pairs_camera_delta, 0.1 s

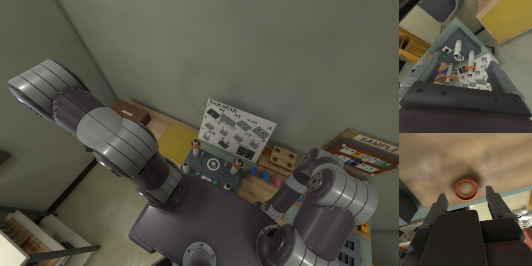R 310 426 839, 1 52 85, 82 49 -30, 80. L -296 71 701, 44 42 79, -14 -84 53, 94. Base. Camera 987, 0 -53 -85

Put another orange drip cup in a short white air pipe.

R: position x=+1 y=+2 z=+4 | L: position x=+0 y=+0 z=+0 | base forward=+0 left=+0 turn_left=+0.0
